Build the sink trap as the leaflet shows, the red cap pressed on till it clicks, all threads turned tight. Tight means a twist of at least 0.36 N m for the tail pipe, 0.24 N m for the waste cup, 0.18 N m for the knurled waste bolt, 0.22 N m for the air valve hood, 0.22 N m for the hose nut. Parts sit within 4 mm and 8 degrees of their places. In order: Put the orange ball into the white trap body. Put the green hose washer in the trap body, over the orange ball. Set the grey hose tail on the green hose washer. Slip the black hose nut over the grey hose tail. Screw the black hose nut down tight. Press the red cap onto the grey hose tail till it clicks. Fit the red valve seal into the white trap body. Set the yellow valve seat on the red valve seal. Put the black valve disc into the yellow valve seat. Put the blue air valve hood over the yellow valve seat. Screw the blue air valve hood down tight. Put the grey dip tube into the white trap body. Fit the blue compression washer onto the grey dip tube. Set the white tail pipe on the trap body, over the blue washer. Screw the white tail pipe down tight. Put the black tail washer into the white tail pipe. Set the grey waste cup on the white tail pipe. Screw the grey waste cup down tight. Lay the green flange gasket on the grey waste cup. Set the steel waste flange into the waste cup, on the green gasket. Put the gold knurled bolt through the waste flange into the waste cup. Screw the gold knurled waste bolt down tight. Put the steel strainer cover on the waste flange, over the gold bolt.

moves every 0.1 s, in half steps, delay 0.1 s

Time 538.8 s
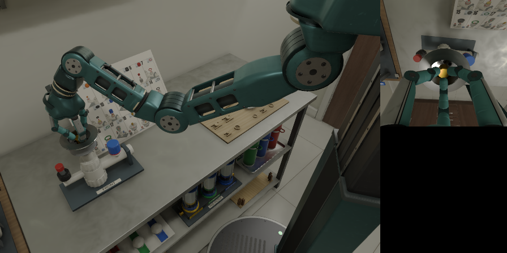C542 R412635391500600500598500518018t500483653i515509652m485509653e486611384

R500490500501430498500t500501499
R501496503500394500500
R501498503499382502500
R499498502499384502500
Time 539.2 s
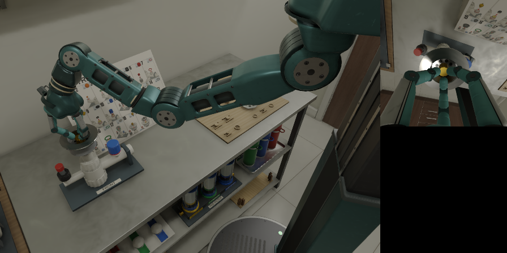C542 R412634391501600501584499554016t500484652i514508653m486508653e484606388

R498498499499390502500m499500500
R496502499497406501500
R498514499498448499500
R502522501500494500500t500500501
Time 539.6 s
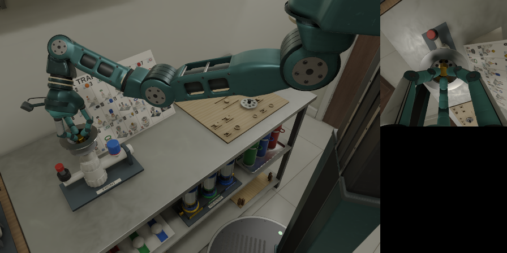C542 R412634391500600500520500598016t500484652i514508653m486508653e478591392

R502518501502544501500
R500514500501582498500i501500500
R498514499499602497500
R500514500500616500500i500500499
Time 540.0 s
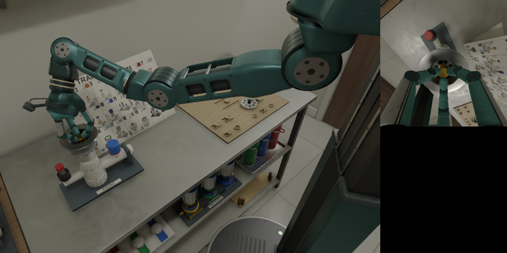C542 R412635391500600501542499591017t500483653i514508653m486508652e480598391

R500512500500622500500
R500512500500622500500t500501499
R500510500500588500500
R500510500500540500500i498499500
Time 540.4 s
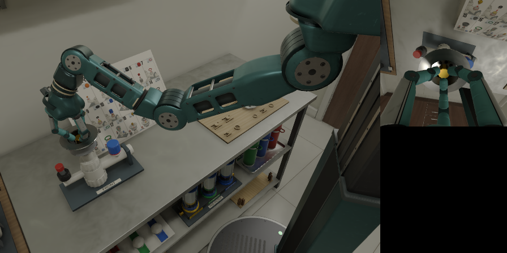C542 R412636391501600500596500529020t500482653i516509652m484509653e485610385

Rm502499500
Rt500503499i497498499
Rt500501499i499499499m501499499
R500502500t500494499i504502499m495503499
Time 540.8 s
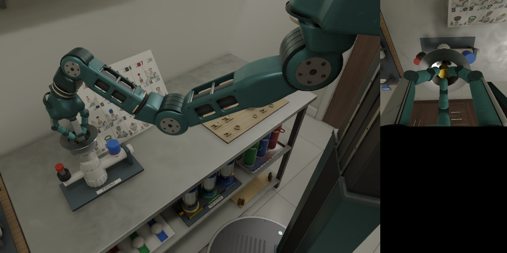C542 R412636391500600500599500513020t500482653i516509653m484509653e486611384

R500490500t500493499i505503499m494503499
R500486500501476503500t500493500i506503500m494503500
R500490500501440503500t500498500i503502500m497501500
R501498503500418500500t500500501i501501501
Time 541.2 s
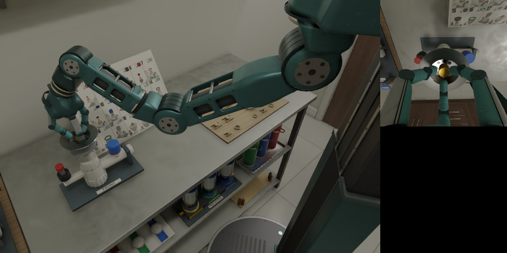C542 R412634391500600500598500519032t500475652i520512652m479512652e485610384

R499500502498412499500
R499500502498412499500
R498500499500412500500
R498498499499412502500
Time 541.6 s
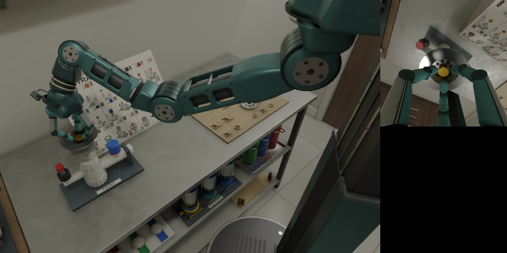C542 R412634391500600500568499573033t500475653i522512653m478512652e483603390

R500498500499412502500
R500502500500436500500
R500508500
R500510500500494500500
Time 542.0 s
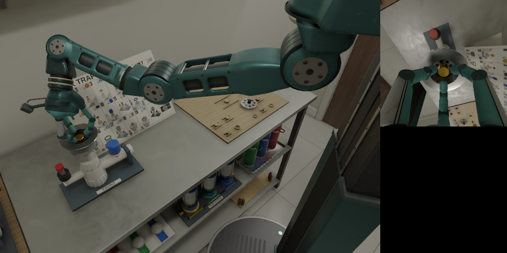C542 R412634391500600500515500599033t500475653i522512653m478512652e478590392

R500510500
hold
R500504500500502500500
Rm500500501
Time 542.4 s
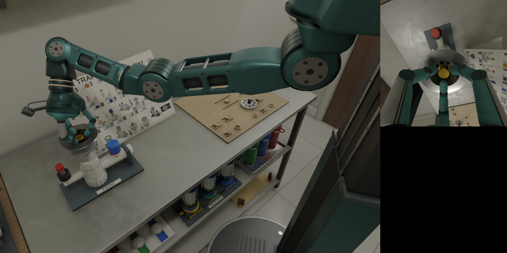C542 R412636391500600500513500599032t500476653i521512652m479512652e478590392

hold
Rt500501500i499500500
Rt500505500i496498500m504498500
hold
Rt500505500i496498500m504498500
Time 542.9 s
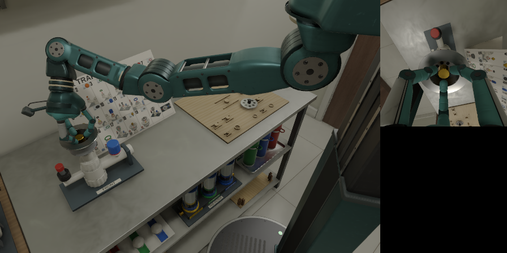C542 R412636391500600500513500599029t500477653i520511652m480511652e478590392

Rt500505500i496498500m504498500
Rt500502499i498499499m503498499
Rt500506497i493496496m508496496
hold
Rt500507497i492496497m508495496
Rt500506498m507496497
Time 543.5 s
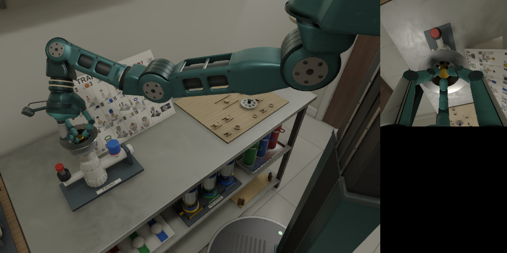C542 R412636391500600500513500599018t500483652i515509651m485509652e478590392

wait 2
Rt500503499m506497498
Rt500504499i493496497m507496497
Rt500504498i492495496m508495496
Rt500504498i491495495m509495495
Rt500505498i490494495m510494495
Rt500506497i489494494m511493494
Rt500507497i488493493m512493493
R500508500t500507496i487492492m513492492
R500510500t500508496i486492492m514492492
R500514500t500509495i485491491m515491491
R500516500t500510495i484491490m516491490
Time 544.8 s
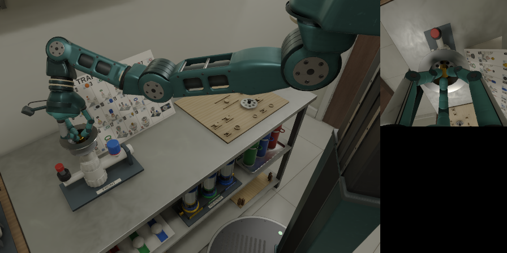C542 R412635391499600500513500599013t500488650i514508651m487508651e478590392

Rt500511494i483490489m517490489
Ri482489489m518489489
Rt500512494i481489488m519489488
Rt500513493i480488487m520488487
Rt500514492i479488486m521488486
R500516500499504497500t500515492i478487485m522487485
R500516500499510497500
R498516499501516498500t500516491i476486484m524486484
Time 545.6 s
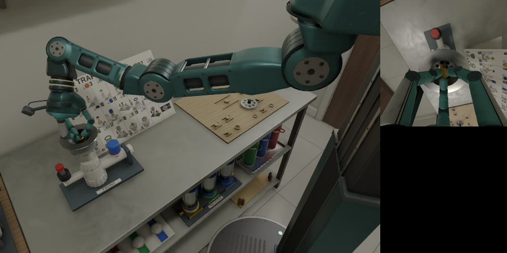C542 R412635391499600500514500599012t500488650i514508651m487508651e478590392

R498516499501524498500t500517490i475486483m525486483
R498516499501528498500i474485482m526485482
R498516499499528497500t500518489i473485481m527485481
R497516501498528499500t500519489i473484480m527484480
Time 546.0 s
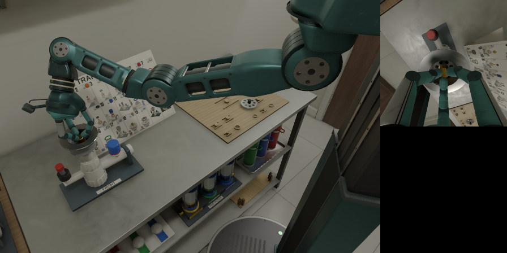C542 R412635391499600500529500596012t500488650i514508651m487508651e479595392

R498516499500528500500t500520488i472484479m528484479
R498516499501524498500t500521487i471483478m529483478
R497516501499520497500i470483477m530483477
Rt500522486i469482476m531482476
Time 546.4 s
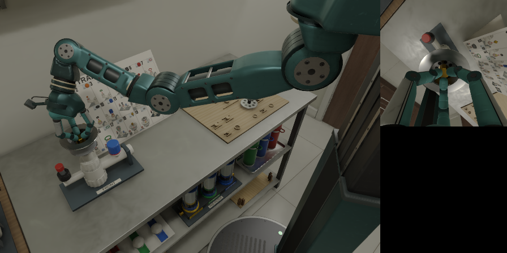C542 R412635391499600500546500589012t500488650i514508651m487508651e481599391

R498516499500506500500i469482475m531482475
Rt500523485i468481474m532481474
Rt500524484i467481473m533481473
Rt500525483i466481471m534481471
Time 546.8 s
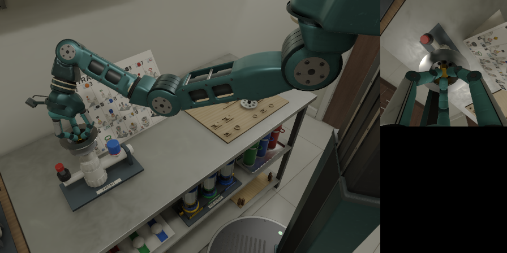C542 R412635391499600500551500586012t500488650i514508651m487508651e482601391

R496516501499504497500
R496516501499510497500
R496516501501518498500
R496516501500526500500
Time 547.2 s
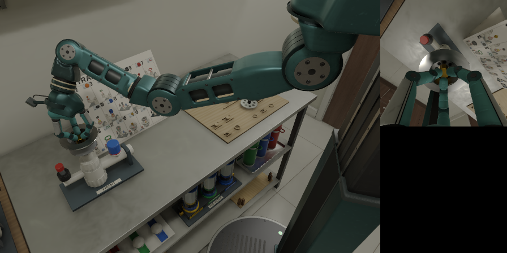C542 R412635391499600500554500584012t500488650i514508651m487508651e481601391

R496516501500526500500
R496516501500520500500
R496516501499512497500
hold
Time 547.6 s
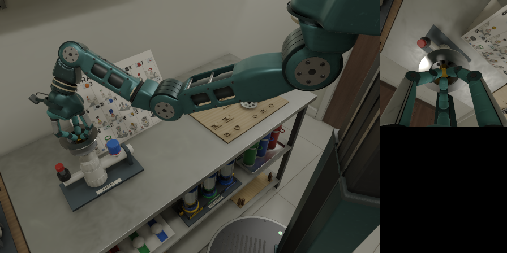C542 R412635391499600500566500575012t500488650i514508651m487508651e483604390

hold
R496516501500508500500
R496516501500514500500
R496516501500518500500
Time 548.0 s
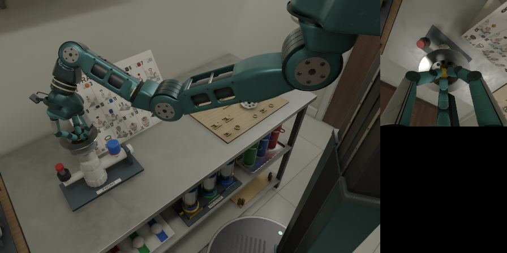C542 R412635391499600500569500573012t500488650i514508651m487508651e483604390

R496516501499524497500
R496516501499526497500
R496516501500526500500
R496516501500522500500
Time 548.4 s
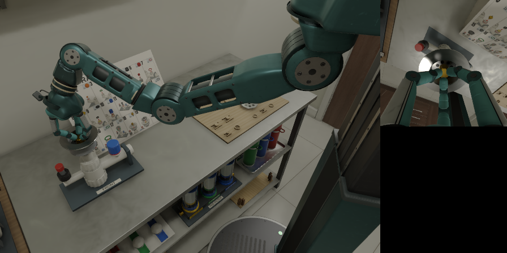C542 R412635391500600500579500562012t500488650i514508651m487508651e484606389

R496516501500518500500
hold
hold
R496512501499504497500m534481472
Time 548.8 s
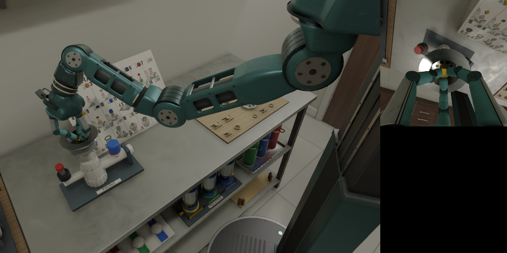C542 R412635391499600501584500555012t500488650i514508651m487508651e485608388

R496508501t500517489i474485481m526485481
Rt500501498i492495495m508495495
Rt500489502i506503501m494503501
Rt500487503i508505501m492505501
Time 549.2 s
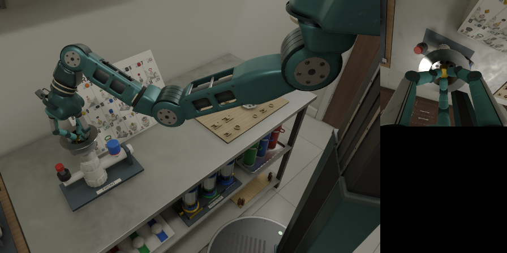C542 R412635391500600500584500554013t500488650i513508651m486508651e484607388

Rt500486504i510506502m491505502
R498504499t500494501i506503501m492505502
Rt500497501
Rt500497501
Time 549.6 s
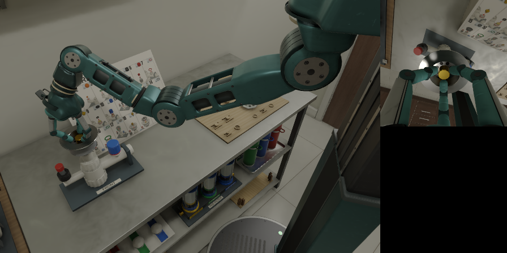C542 R412636391500600500585500553030t500477652i520511652m480512652e484608388

Rt500497501
Rt500496501i503502501
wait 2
R504486508500502500500t500503501i498499501m502499501
R513472519500504500500i497498501m503498501
R526466542500510500500t500505500
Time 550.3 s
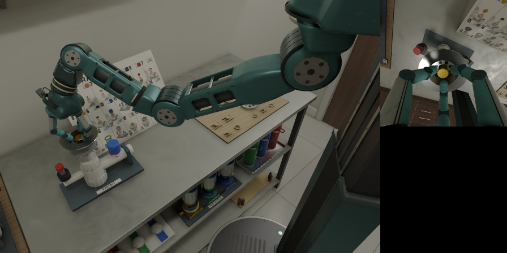C542 R412634392500600500585500552030t500477653i520512653m479512653e484607388

R542470563500516500500t500507497i492495496m509495496
R556474578500520500500t500501500i499499500m502499500
R564478587500522500500
R565482588500524500500m498501501
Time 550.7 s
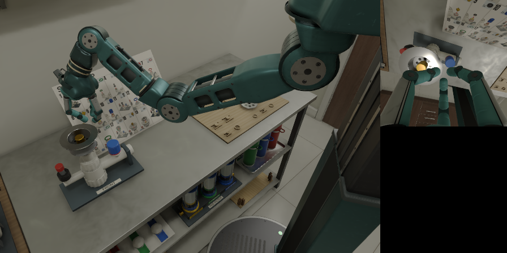C542 R422628406500600500591500542018t500482652i515509652m485509652e487609394

R568488586501524498500
R571494585501526498500
R575502584501528498500
R579512579500528500500
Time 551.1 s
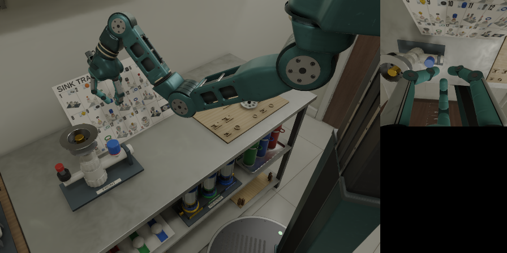C542 R437626425499600500597500524021t500481653i516509653m484509652e495613404

R581520574500528500500
R583530568501528498500
R583538562501528498500
R585544556501526498500
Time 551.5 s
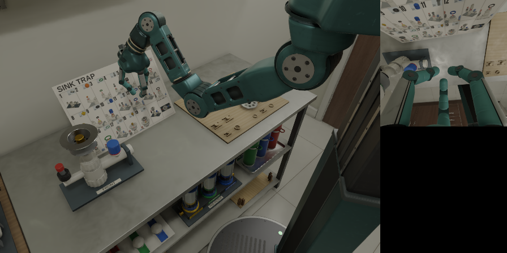C542 R454631440500600500600500503021t500481653i516510653m484509652e506620412

R586546550500526500500
R587550548500528500500
R588552546501530498500
R590550545501530498500
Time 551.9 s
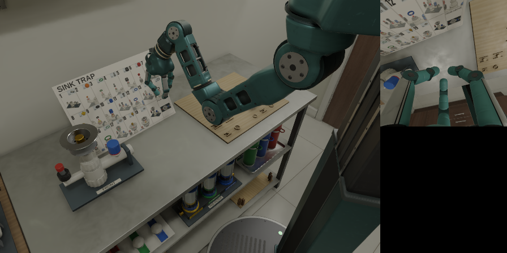C542 R473641451499600500598501482021t500481653i516510653m484509652e519629413

R591548543500530500500
R591548543500530500500
R590544545501530498500
R592542546501532498500
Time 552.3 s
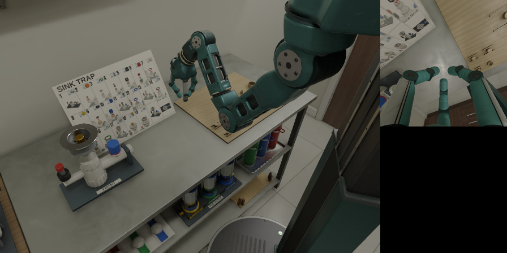C542 R493651461499600500592501461021t500481653i516510653m484509652e533637411

R594542546501532498500
R595540545500532500500
R592536546500532500500
R594534546503532499500
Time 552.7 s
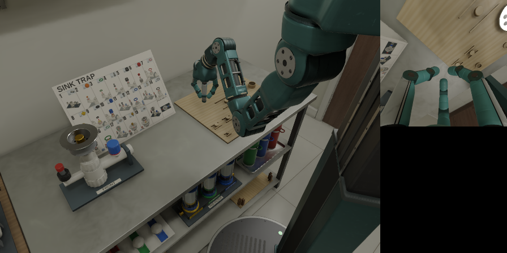C542 R513660471499600500580500440021t500481653i516510653m484509652e543640409

R594534546501532498500
R595534549501532498500
R595532549503530499500
R595532549503530499500
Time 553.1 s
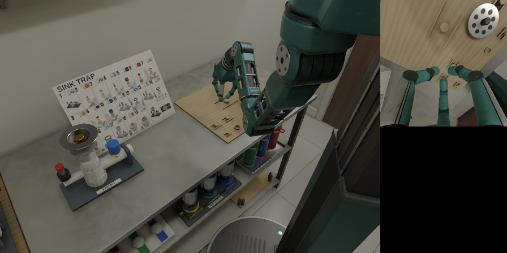C542 R533668481500600500564500423021t500481653i516510653m484509652e551641410

R593532548500528500500
R588530545500524500500
R581528542503522499500
R568522536503518499500
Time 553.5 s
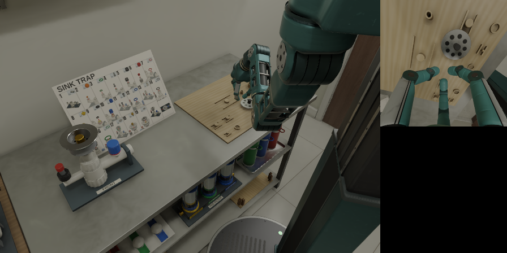C542 R553674491499600500547500412021t500481653i516510653m484509652e558640413

R552520526501512498500
R534518518501508498500
R520516509
hold
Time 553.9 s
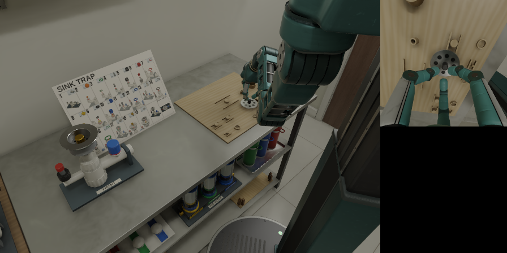C542 R563679496500600500539500408021t500481653i516510653m484509652e562637416

R500502500
hold
R500500500500502500500
R500500500
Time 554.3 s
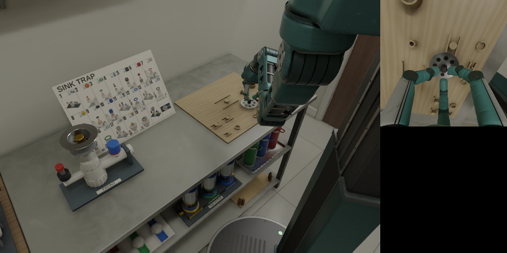C542 R564679496500600500539500408021t500481653i516510653m484509652e562637416

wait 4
R501498498
hold
hold
R500500500
